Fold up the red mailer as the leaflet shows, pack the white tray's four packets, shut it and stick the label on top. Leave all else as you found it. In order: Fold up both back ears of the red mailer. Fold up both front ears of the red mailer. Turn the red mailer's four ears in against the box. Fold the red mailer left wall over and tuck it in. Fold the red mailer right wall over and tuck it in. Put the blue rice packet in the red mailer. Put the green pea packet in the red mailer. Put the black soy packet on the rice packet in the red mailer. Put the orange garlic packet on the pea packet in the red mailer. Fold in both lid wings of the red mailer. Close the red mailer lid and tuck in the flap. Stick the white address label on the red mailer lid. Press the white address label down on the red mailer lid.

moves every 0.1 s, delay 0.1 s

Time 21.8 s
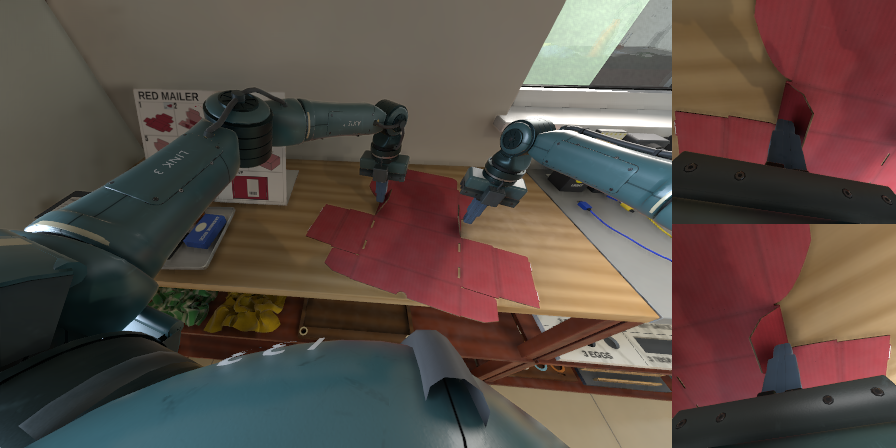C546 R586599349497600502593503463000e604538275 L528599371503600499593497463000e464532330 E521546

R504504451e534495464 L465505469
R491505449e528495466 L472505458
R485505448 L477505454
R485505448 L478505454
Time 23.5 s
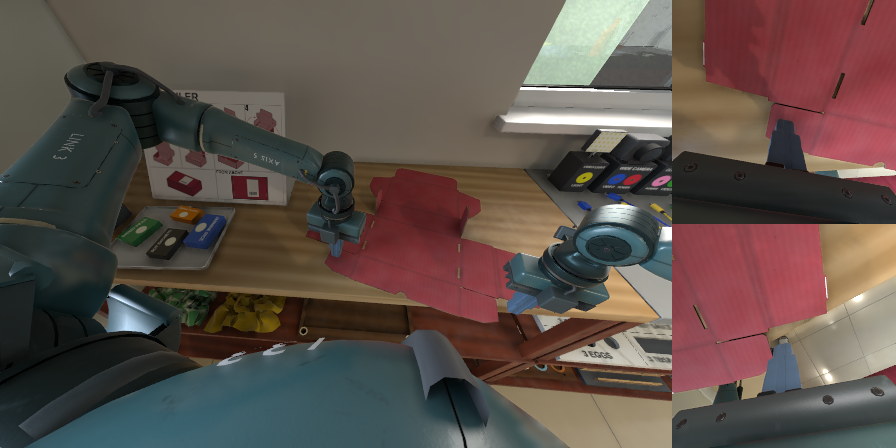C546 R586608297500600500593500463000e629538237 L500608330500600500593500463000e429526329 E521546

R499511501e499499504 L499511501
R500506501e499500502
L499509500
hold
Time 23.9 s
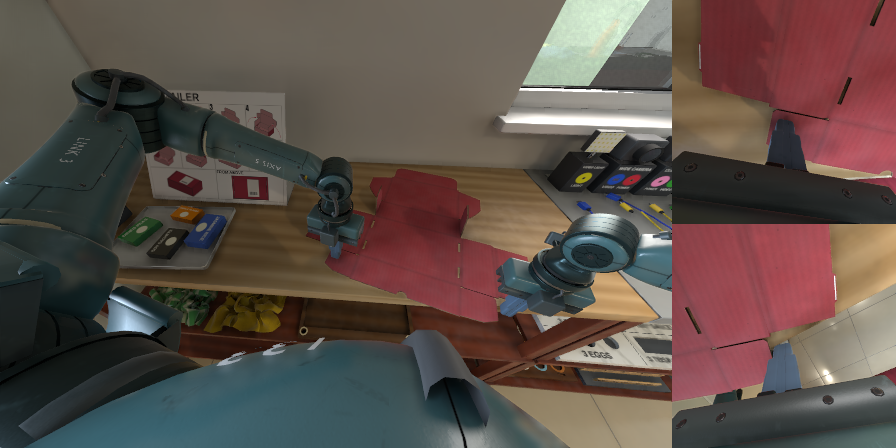C546 R586611298500600501593500463000e629539239 L500611331501600501593500463000e429528330 E521546

hold
R498502501
R496500502
R494500503
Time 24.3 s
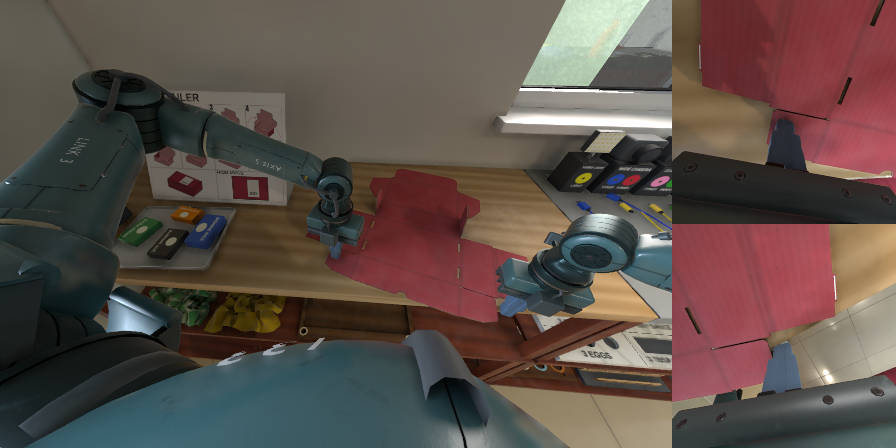C546 R585611298501600501593500463000e629539239 L499611331500600501593500463000e429528330 E521546

R494499503
R496497502
R497493502
R496486502
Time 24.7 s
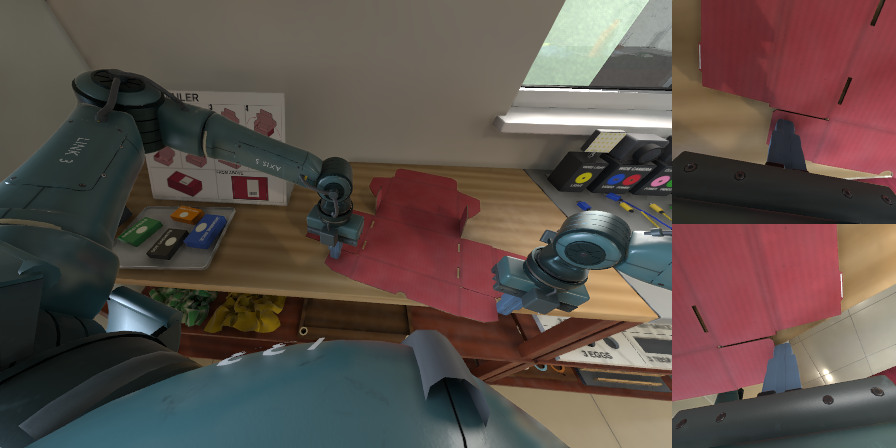C546 R584611298501600500593499463000e628539241 L499611331500600500593500463000e429528330 E521546

R493480503
R489477505500499501500
R483477507
R477480510501500503500
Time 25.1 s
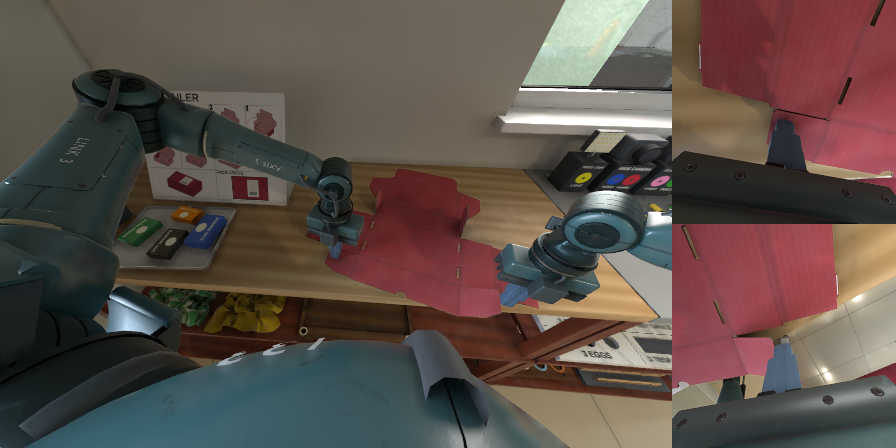C546 R581602299501600500593499463000e628536242 L499611331500600501593500463000e429528330 E521546

R471486512502500505500
R466497514502499506500
R465505514502499507500e489502522
R467512514503500507500
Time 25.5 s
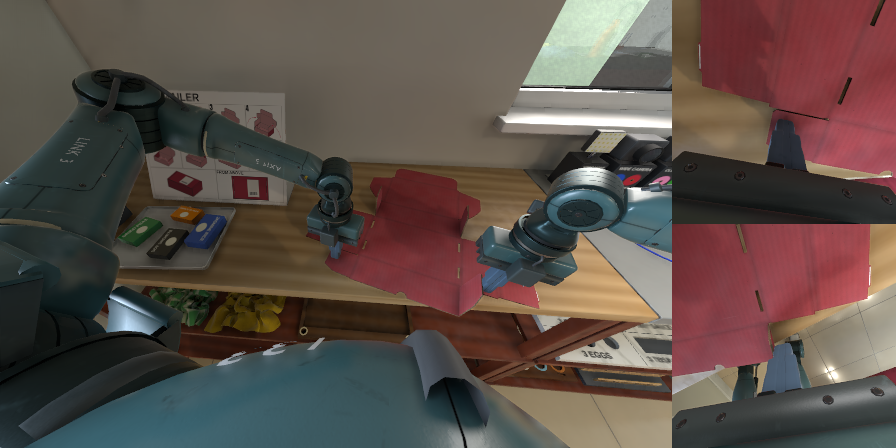C546 R569598304495600502593505464000e625534248 L500611331500600500593500463000e429528330 E521546

R471517512503500507500
R478520509
R485521507500500502500
R491522505
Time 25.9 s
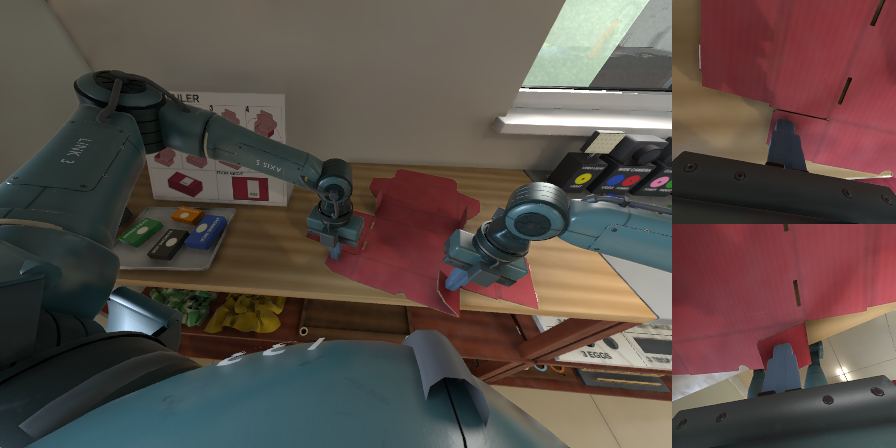C546 R558605308488599505592513464000e621539256 L499611331500600500593500463000e429528330 E521546

R495519503 L499507500
R498512502 L499501500
L497494501
L484494506
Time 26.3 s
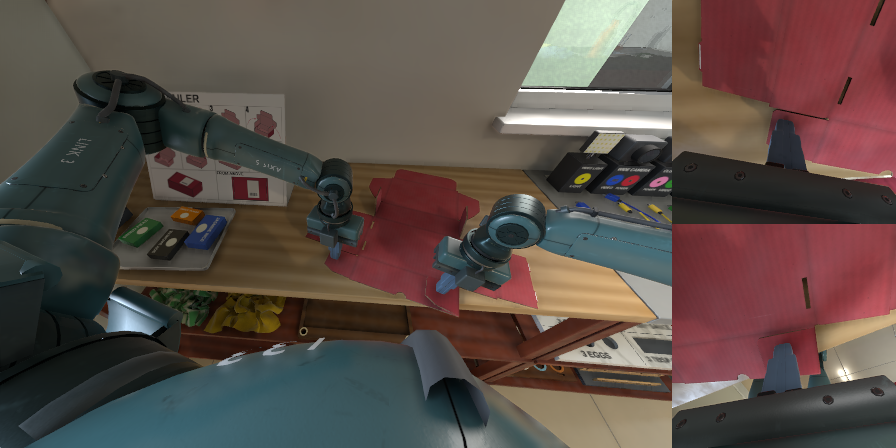C546 R556610309487599505592514464000e619542259 L499611331500600500593500463000e429528330 E521546

L473498511
L479505509
L494509504
L503508500
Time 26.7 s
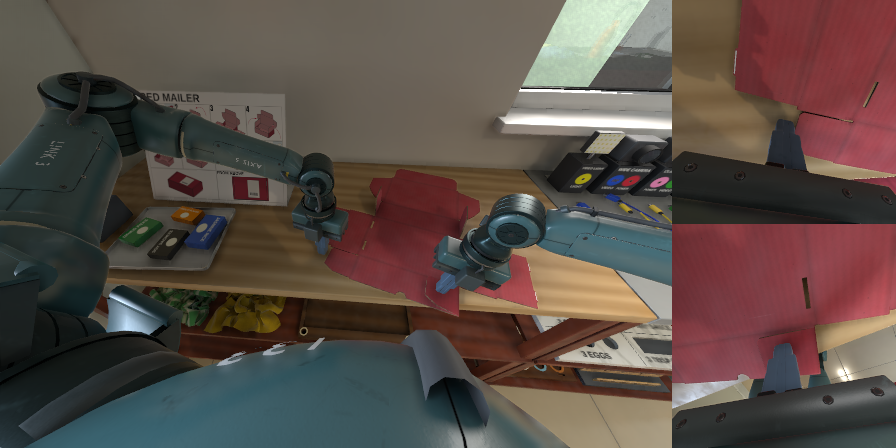C546 R556610309488599505592513464000e619542258 L491611334500600500593500463000e421528327 E521546

L506504499
L507502499
L507501498
L505498499
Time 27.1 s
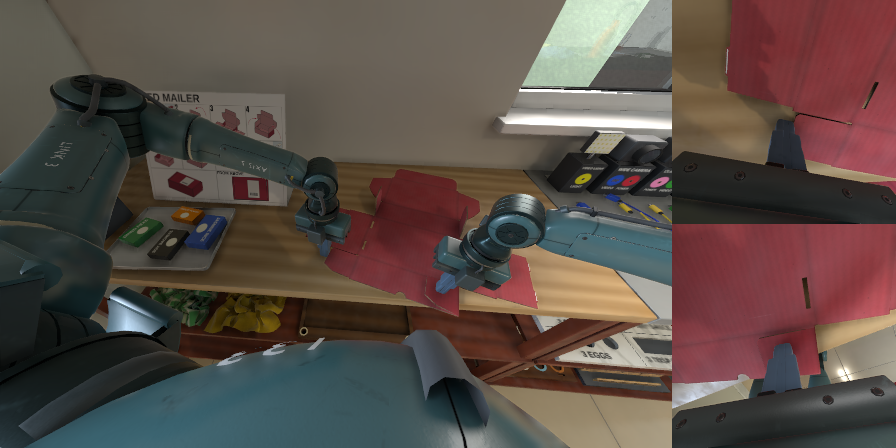C546 R556610309488599505592513464000e619542259 L493612334500600500593500463000e423529328 E521546

L504494499
L506487498
L508481497
L513477496e506487499
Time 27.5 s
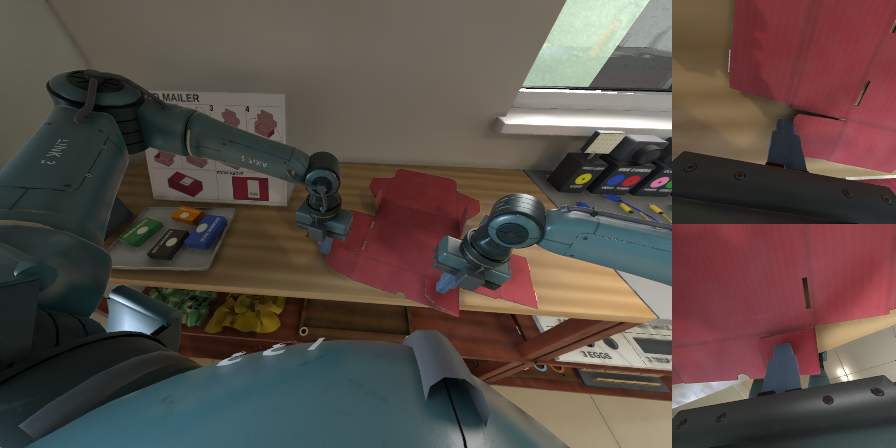C546 R556610309488599505592513464000e619542258 L494608333499600501593501464000e424528328 E521546

Re500501501 L518476494e509485500
L525480491499500497500
L531486489498500495500
L536498487497500493500
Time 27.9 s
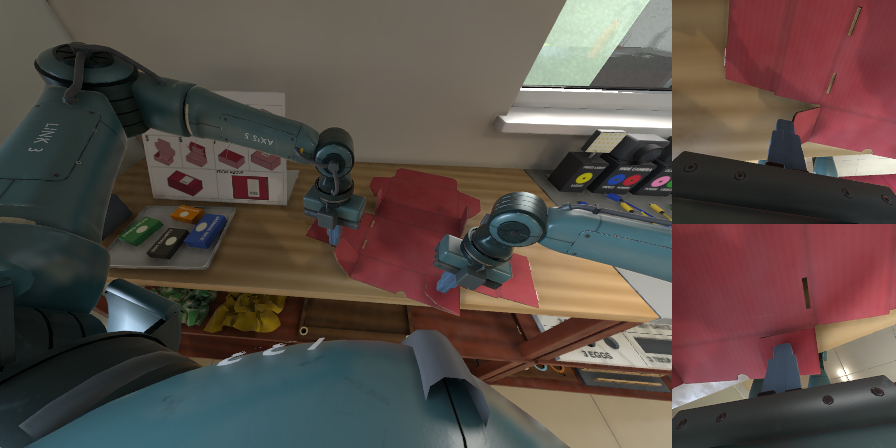C546 R556609309488599505592513464000e619541259 L501597331501600500593499464000e427521328 E521546

L535506487497500493500
L533512488497500493500
L529516490498500493500
L522520493e517510504
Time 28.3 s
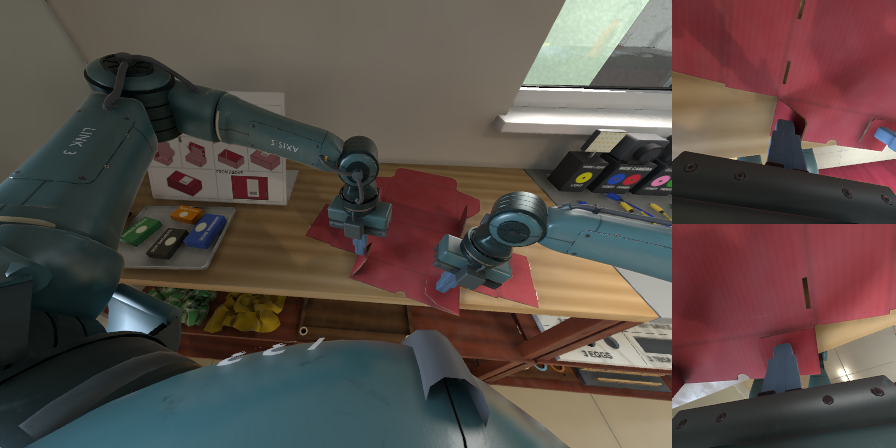C546 R556609309487599505592514464000e619541259 L515601325510599496593489464000e436524331 E521546

L516522495499500498500e517509503
L510522497
L505519499
L502512500
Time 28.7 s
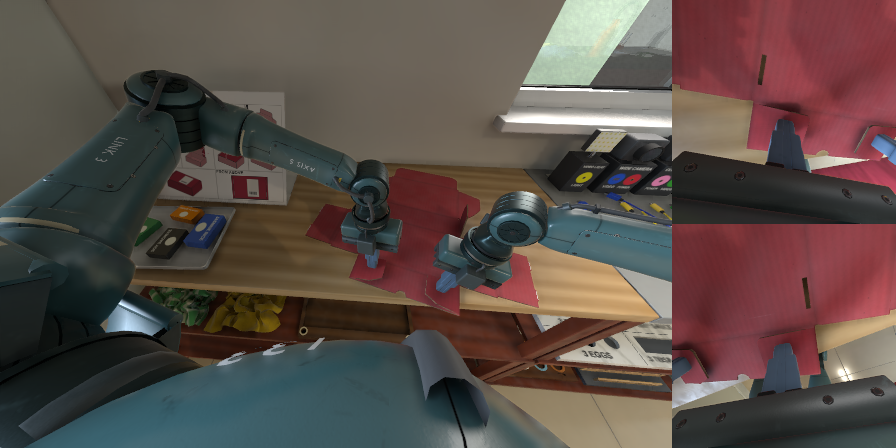C546 R556609309487599505592514464000e619540259 L521609323513599495592486464000e443528332 E521546

hold
hold
R501505499 L500506501
R507490497499500499500 L494491503500500501500
R516474494498500497500 L485475506501500503500
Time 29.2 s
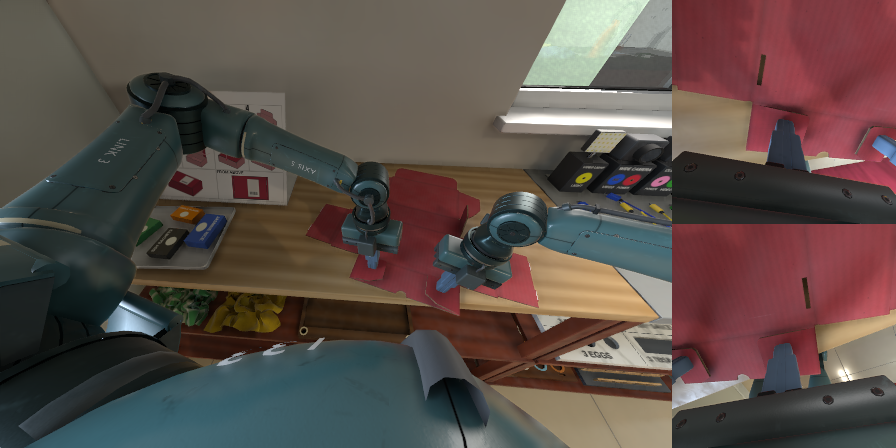C546 R556609309487599505592514464000e619541259 L521609323513599495592486464000e443529332 E521546

R529468489498500493500 L471469511503500507500
R537477482496500489500 L462477516505500511500
R530490475e511488478 L473487528503499509500
R516500469499500499500 L491493536499495504540
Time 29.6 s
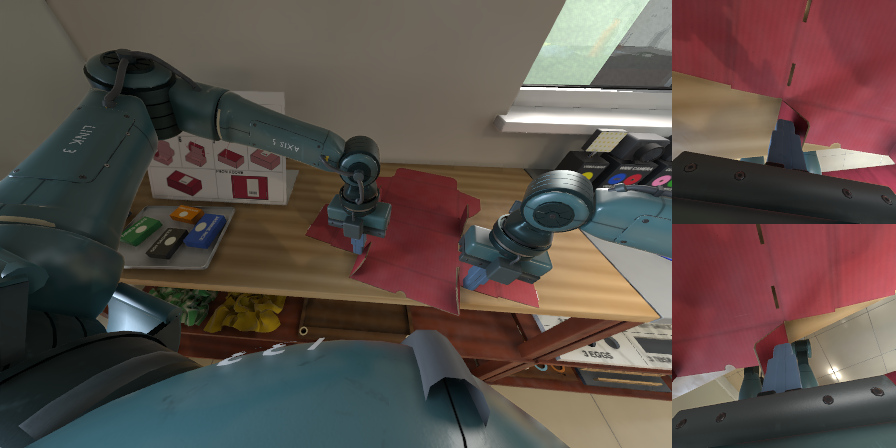C546 R567598304497600502593504463000e623534252 L510599327504600499593496464000e436522330 E521546

R499505465501500503500 L512496535493481498540
R485507468501500504500 L528498527489467495540e519509504
R475510484501500503500 L539503514487461494540e525509504
R472513501501500503500 L544508501486460494540
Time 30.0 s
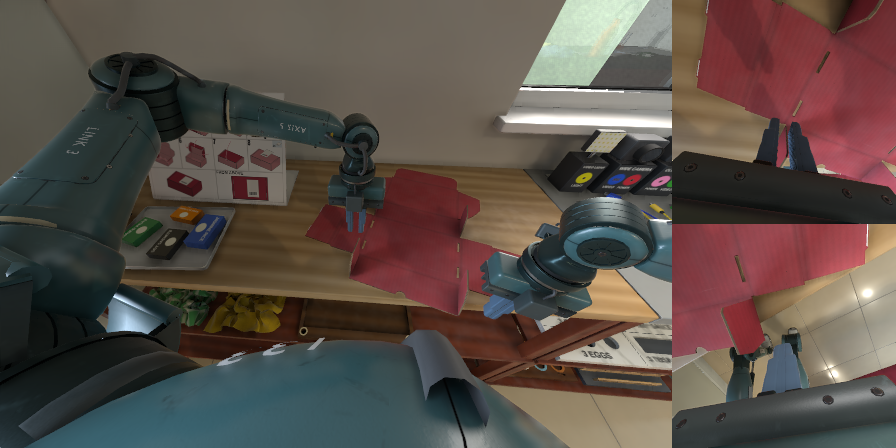C546 R568600290495600502593505463000e628535242 L513597341505599491599494490018e438524331 E521546

R480510506 L546512493486459493540
L545513490486460493540
R499501500 L546513488486460493540
L546513489487460494540
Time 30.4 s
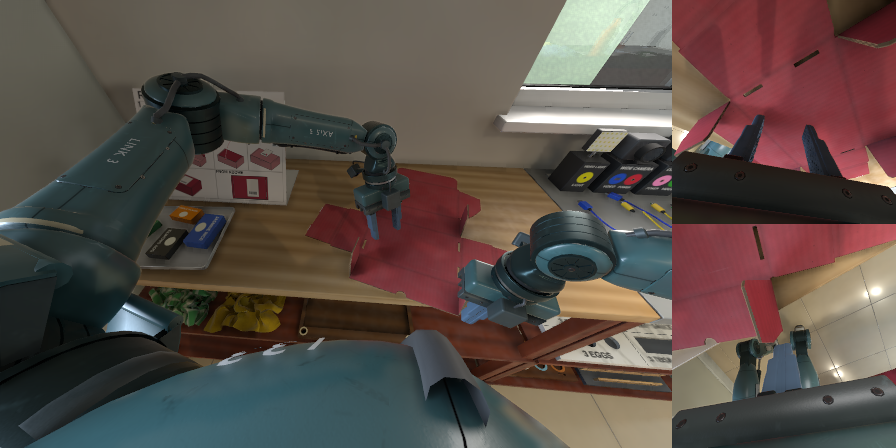C546 R560603291493600503593508464000e625537247 L532601339524595479586490550054e449530332 E521546

L546513490486460494540e520508499
L542513491487462493532
L526514494492476495500
L509515498
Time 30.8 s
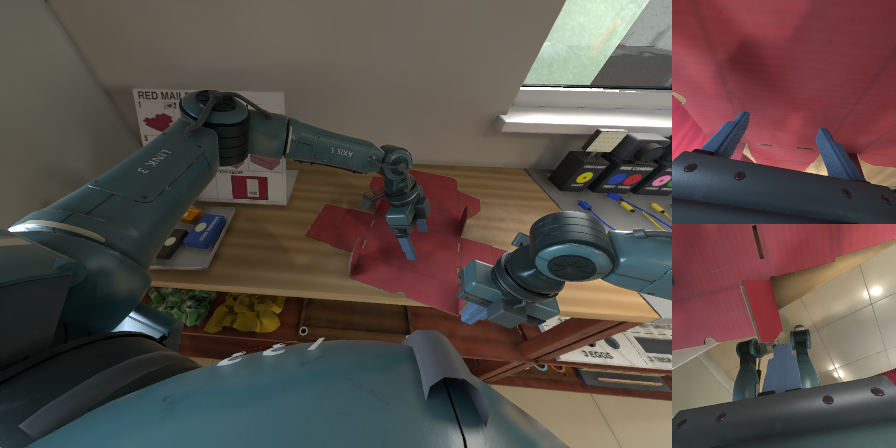C546 R560603291493600503593508464000e625537247 L552606335544588480543499590090e457534332 E521546

L501515500
L499514500501500500500
L499515500
R501501501500500501500
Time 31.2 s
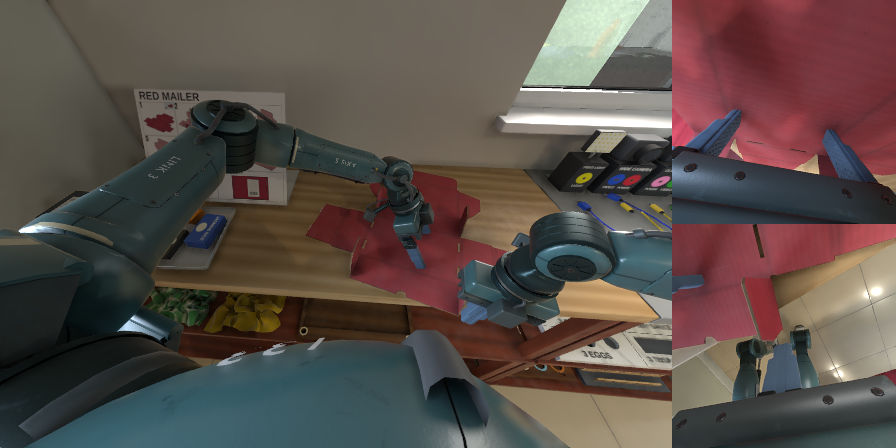C546 R560603291493600503593508464000e626537248 L554609335547586481537501593105e459537332 E521546

hold
hold
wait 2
R501501502
R501501503
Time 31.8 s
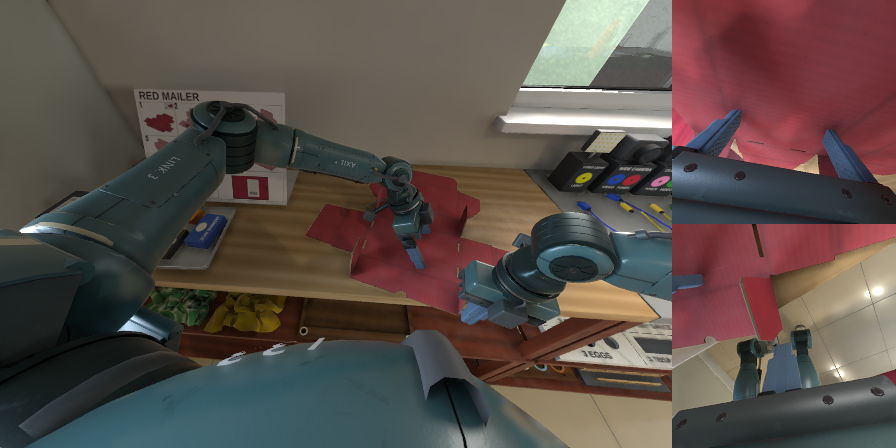C546 R560603291492600503593509464000e626537247 L554609335548586481537501593105e458537332 E521546

hold
hold
hold
R501501504
R501501507
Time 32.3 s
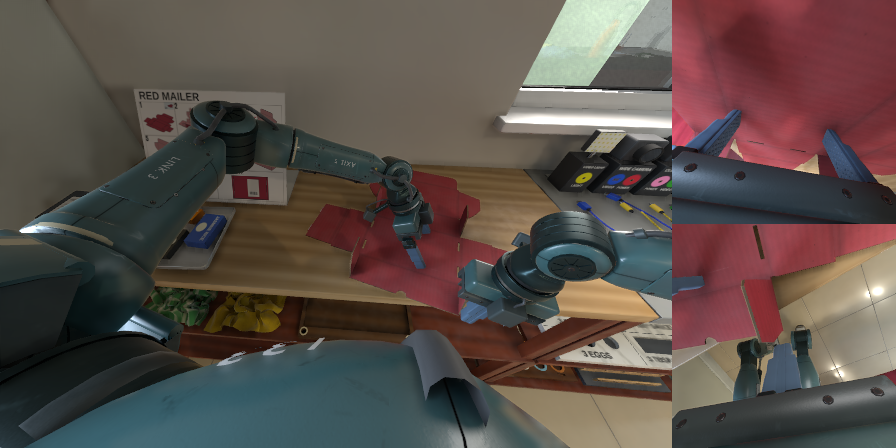C546 R560603291492600503593509464000e626537248 L554609335548586481537501593105e458537332 E521546

R502500508
R503499508
R504494508
R505488510
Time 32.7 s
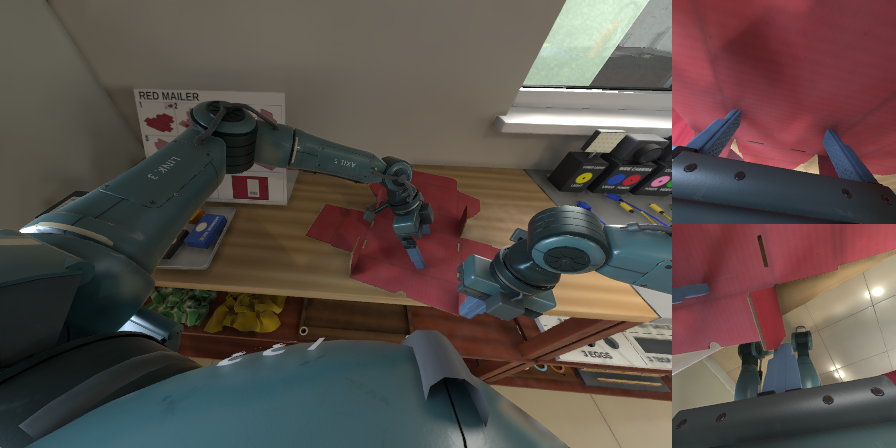C546 R560603294492600503593509464000e625537249 L554609335548586481537501593105e458537332 E521546

R506485513e498488502
R506486515e497489504
R507488517
R508490518
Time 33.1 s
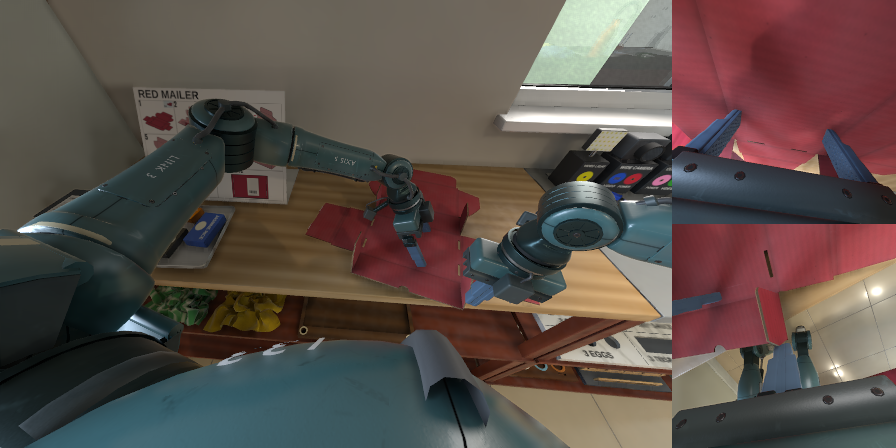C546 R562597297492600502593509464000e625533250 L554608336548586481536501593104e458537332 E521546

R509493520
R510495521
R510498522 L499515497
R510500522
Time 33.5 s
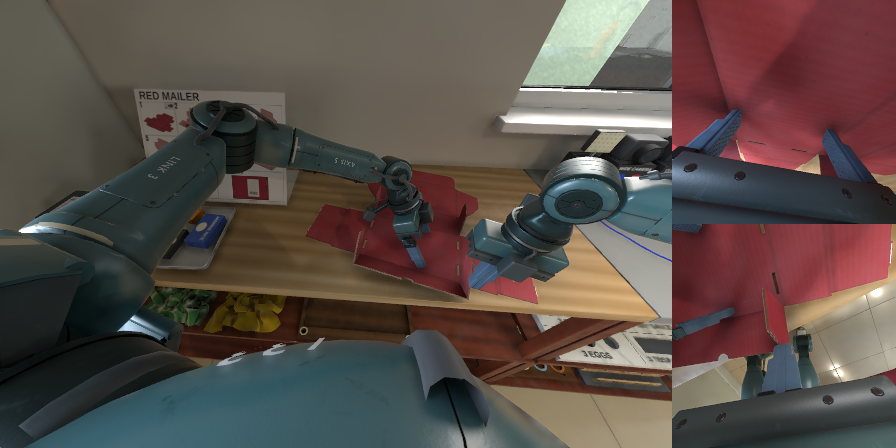C546 R565593304491600503593509464000e624532251 L554609336548586481536501593104e458537332 E521546

R509503521
R509506520
R509510519
R509512517
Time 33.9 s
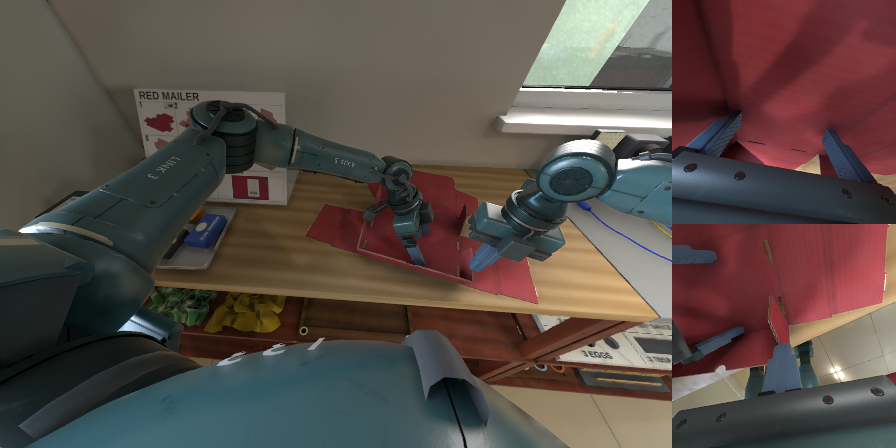C546 R568592312492600503593509464000e622532254 L554609336548586481536501593104e458537332 E521546

R506512511
R503508504
R503490503500500499500
R506473509501500499500e498486501
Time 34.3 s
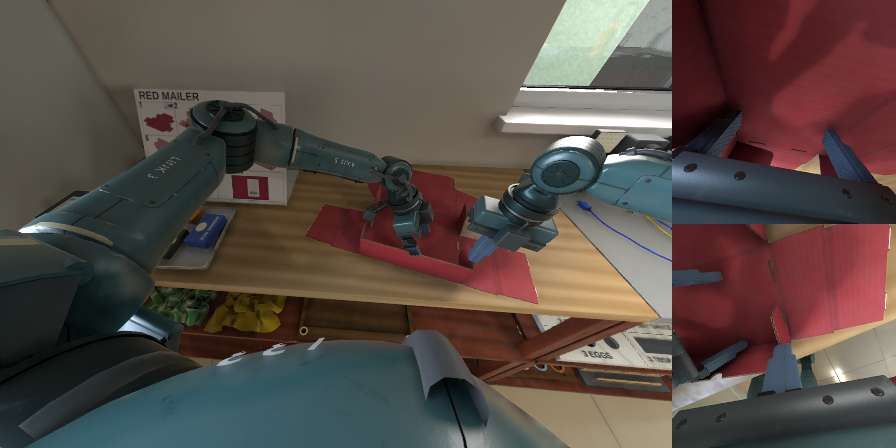C546 R570593317492600504593509464000e621533256 L554609336548586481536501593104e458537332 E521546

R512475526502500499500e494486507
R519490539502500499500e488494517
R522500546502501499500
R523502548503501499500
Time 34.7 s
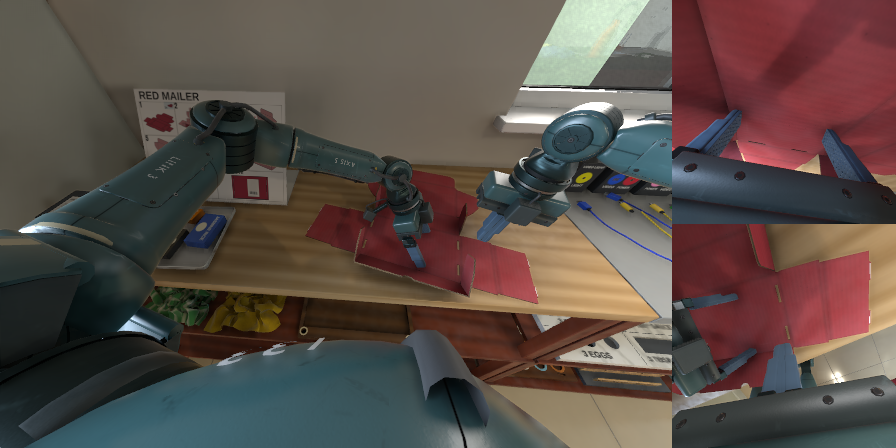C546 R574584326493600507593509464000e618529259 L554609336548586481536501593104e458537332 E521546

R523502548503500499500
R523502548503500499500
R522502548503500499500
R521505547503500498500e468504529
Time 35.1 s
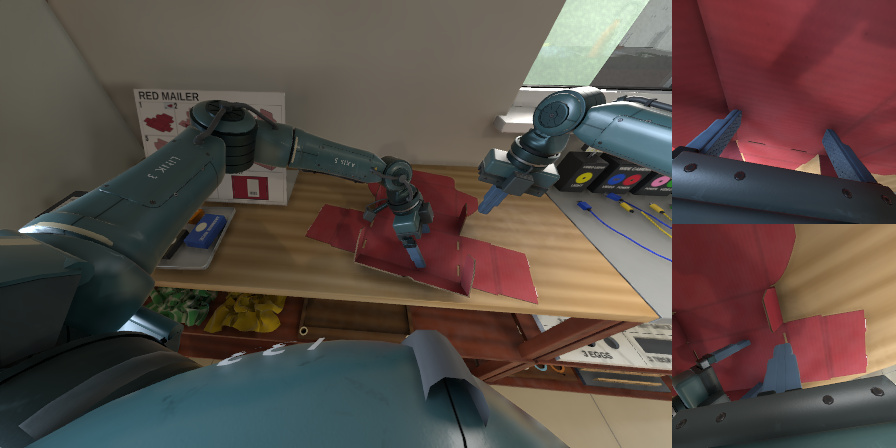C546 R584584346495599510593509464000e610531269 L554609336548586481535501593104e458537332 E521546

R515517540e467508525
R508531530503501499500
R501544520503501499500
R496546513503500499500
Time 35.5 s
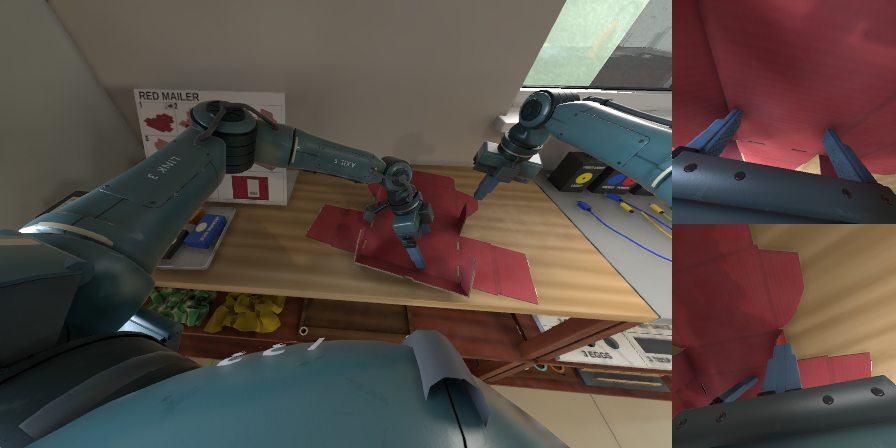C546 R590591362496599513593509463000e597535280 L554609335548586481536501593104e458537332 E521546

R496530507502500499500
R499512503
hold
hold
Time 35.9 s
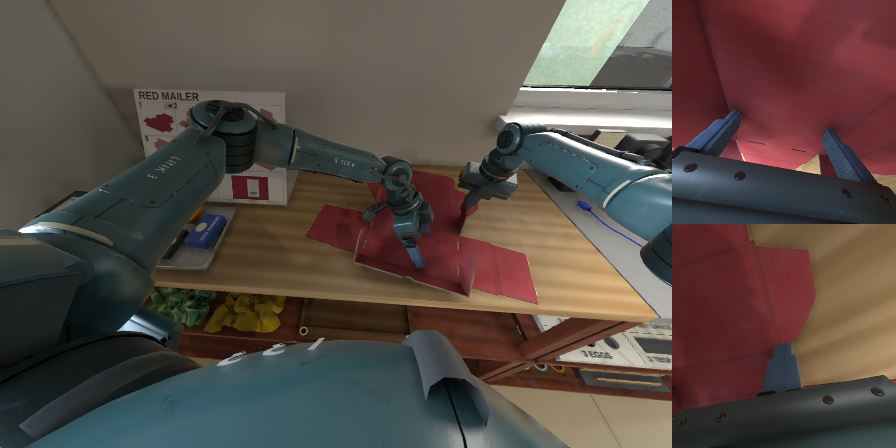C546 R589603366497599516593508463000e594542282 L554609335548586481535501593104e458537332 E521546

hold
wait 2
R501502500
hold
hold
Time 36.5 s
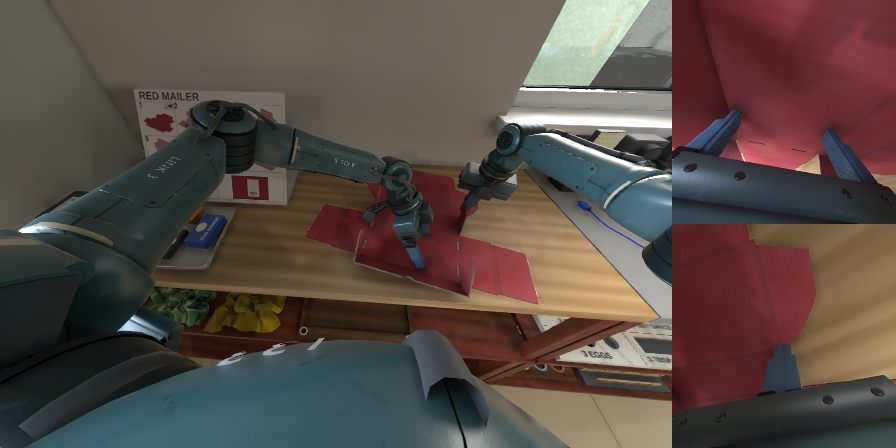C546 R589603365497599516593508464000e594542282 L554609336548586481535501593104e458537332 E521546

hold
R498501499501499500500
R495500498501498500500
R495495495
R494490491500499500500
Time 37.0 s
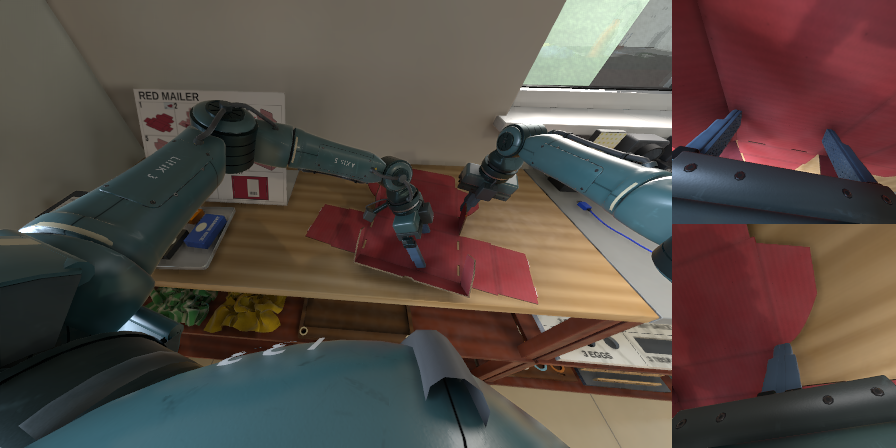C546 R588603365498598518593509465000e596542281 L554609335548586481536501593104e458537332 E521546

R496487488
R495487487e513488491 Le503505500
R494490485
R494493483
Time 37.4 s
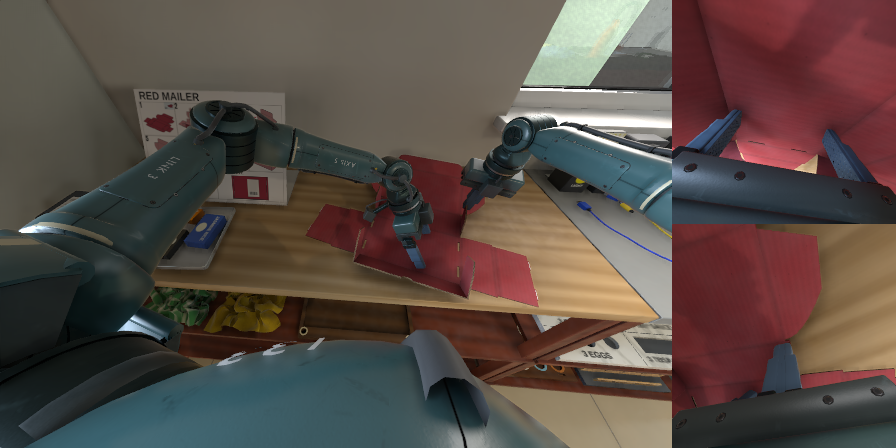C546 R586597362498598520593509465000e601538277 L554609335548586481537501593104e458537332 E521546

R493495481499500500500
R493497481501500499500
R493500480504500498500
R494502480506500498500
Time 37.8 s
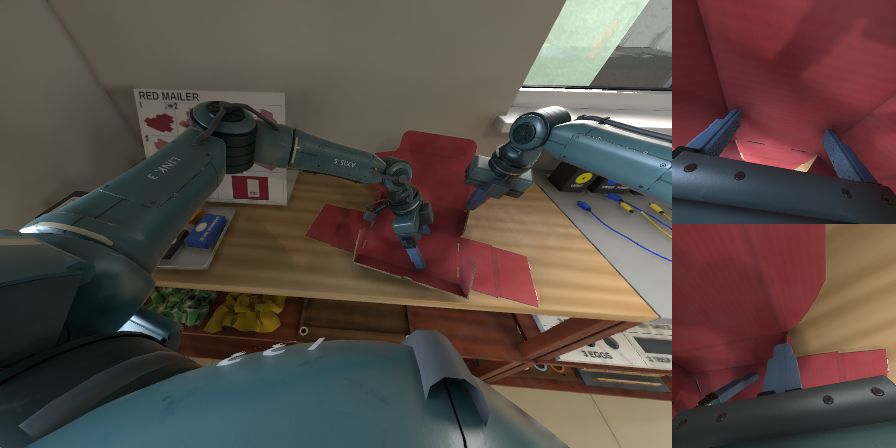C546 R584592355499598522593509465000e608534272 L554609335548586481537501593104e458538332 E521546

R493505480506500498500
R493507480506501497500e515496482
R494510480506501497500
R495511482506500497500
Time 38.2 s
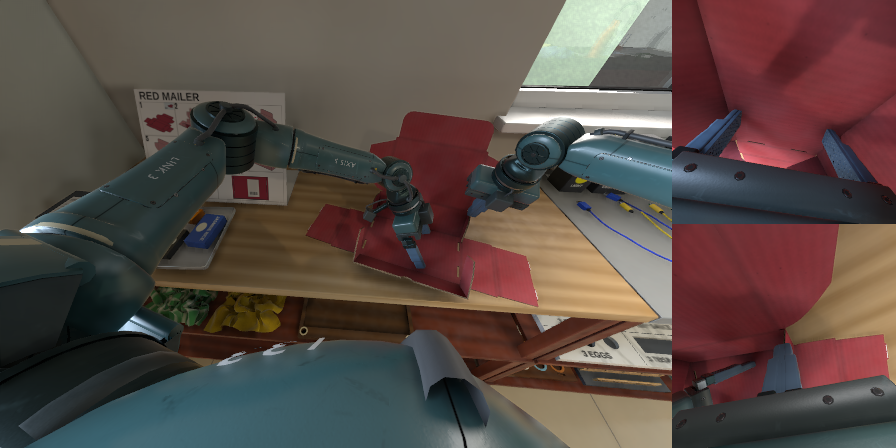C546 R581591347504594533593509465000e615533264 L554610335548586481537501593104e458538332 E521546

R497512489
R500512496
hold
hold
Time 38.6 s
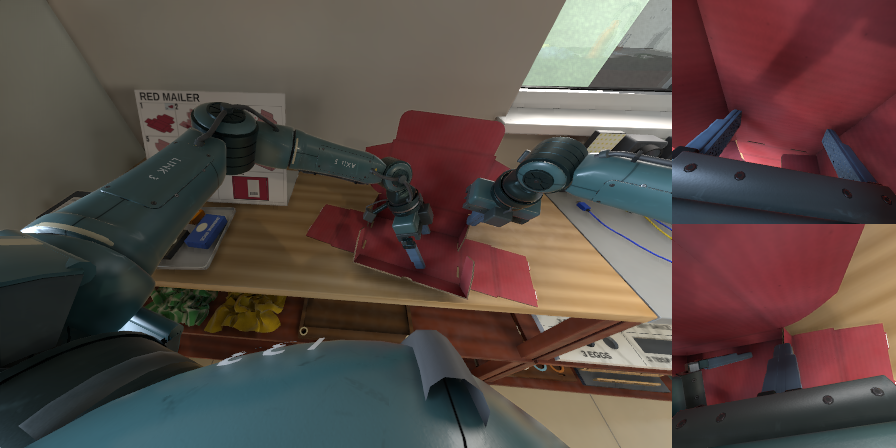C546 R579592343506591540594509466000e619533260 L554610335548586481537501593104e459538332 E521546

hold
L499495502505499506500
L496474503509499511460
L489458503511498512460
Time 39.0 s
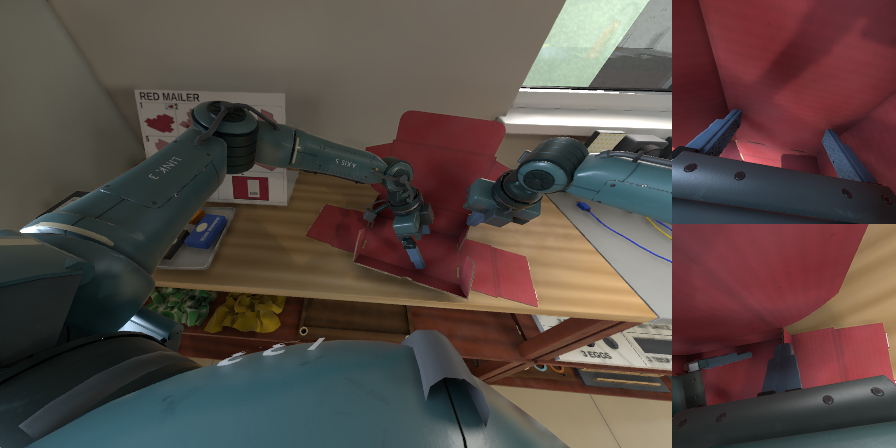C546 R579592342506592540594509466000e619533260 L554609335544588482536500593104e460536332 E521546

L476458500510498512460
L465467496509498512460
L458474494509499512460
L453480495508499512465e476464489
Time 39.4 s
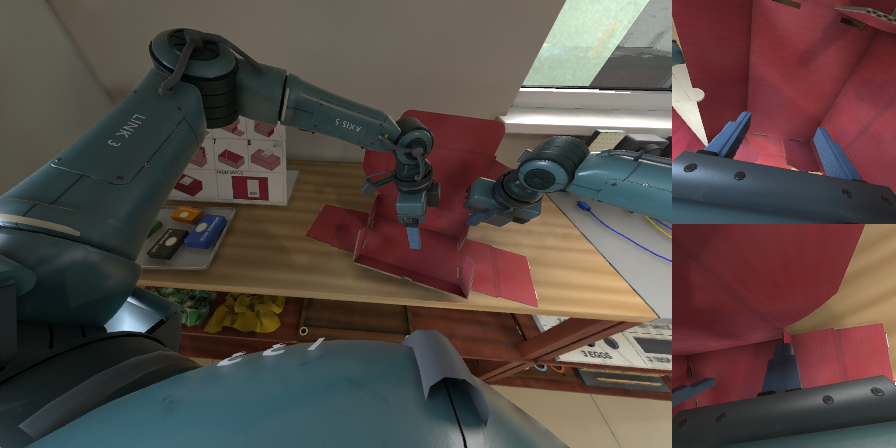C546 R579592342506592539594509466000e618533260 L544592335529596497534492594077e457516329 E521546

L451484500508499512500e475469488
L449491508508498512500e476477489
L452498515508499511500e478485492
L470502512504499508500
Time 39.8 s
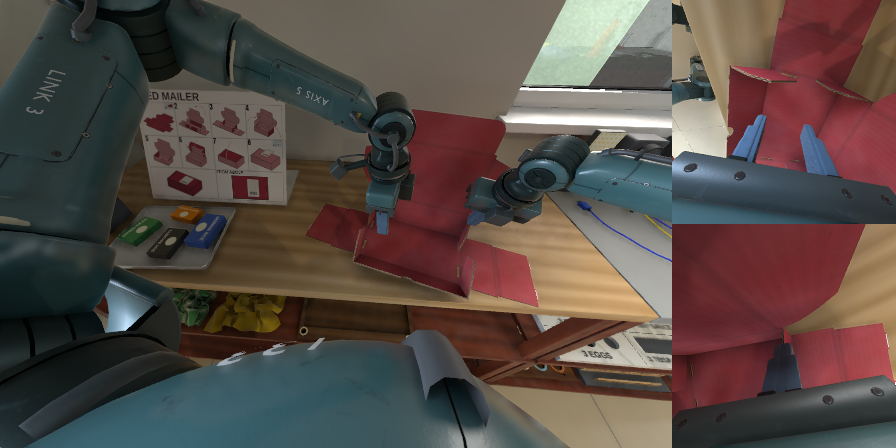C546 R579592342506592539594509466000e618532260 L524585335512599511534486593042e447503324 E521546

L490502505
L499502501500500501500
hold
hold
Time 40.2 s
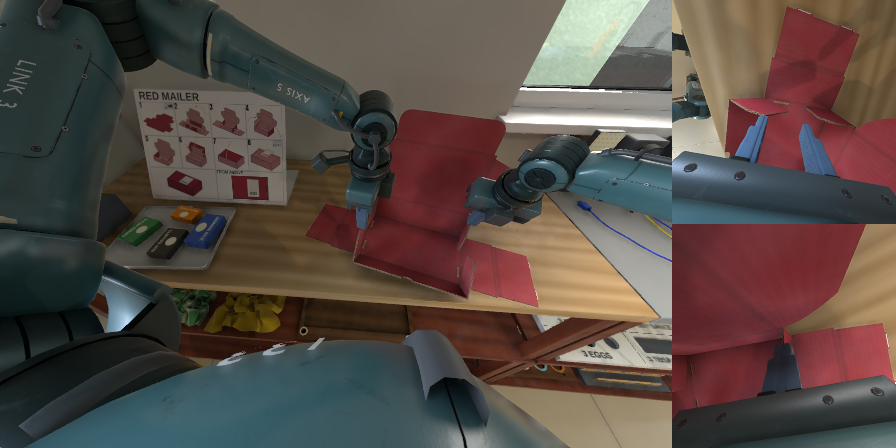C546 R579592342506592539594509466000e618532259 L515585338506599515534484593042e443501323 E521546

hold
hold
hold
L502502502
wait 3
R500512498 L500508501500501500500
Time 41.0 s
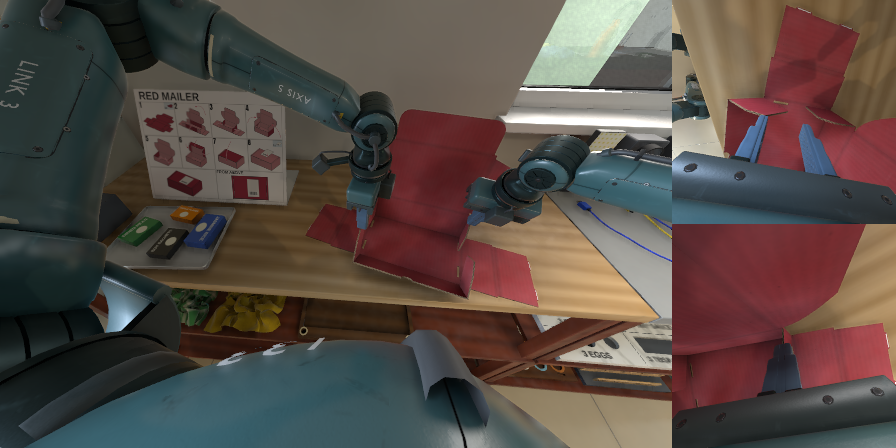C546 R579592342506592539594509466000e618532259 L516585338506599515534484593042e444501323 E521546

R499513496 L499514502500502500500
R499513494 L500513503
R500513495 L502507505
R501511497 L504508510
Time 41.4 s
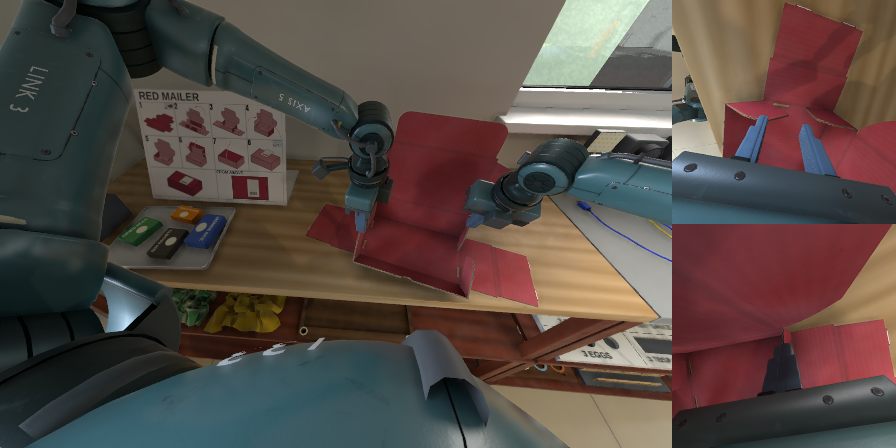C546 R578593341506592539594509466000e619533259 L516588338506599515536484592042e444503324 E521546

L506509516
L507511519
L507513519
L506514518
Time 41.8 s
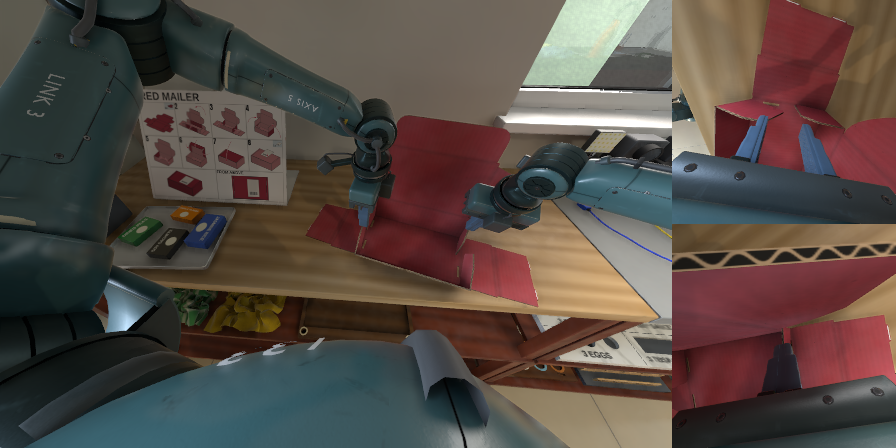C546 R578593340506592539594509466000e619533259 L518589344506599515536484592041e446505326 E521546

L506515518
L506515517
L505515514
L503515509
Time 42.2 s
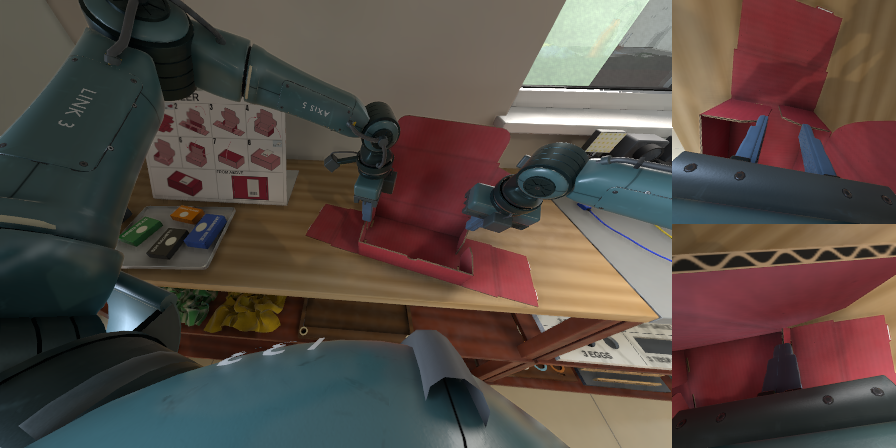C546 R578593340505592539594509466000e619533259 L521593351506599515536484592041e449510328 E521546

L501515504
L500512500
hold
hold
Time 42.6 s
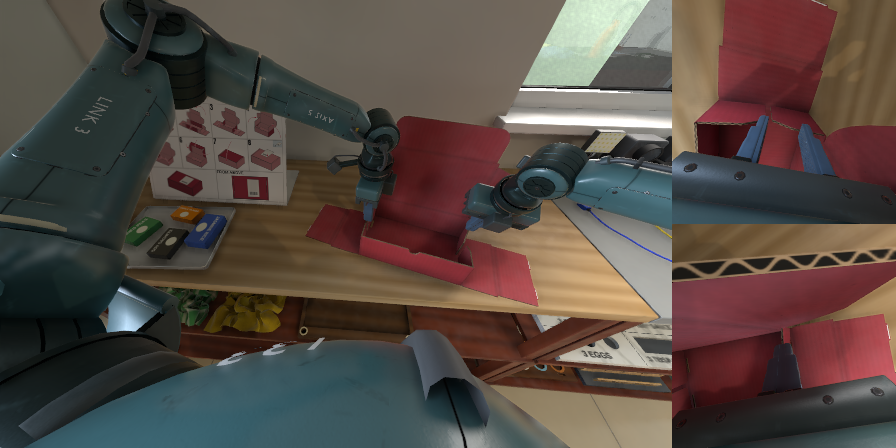C546 R578594340506592539594509466000e619533259 L522596354507599516536483592040e451512328 E521546

R502501502
R502494502500501499530 L499510499499501501505
R499490502505501493500 L500509499
R497490501509502487500e496488504 L499510499500500501500
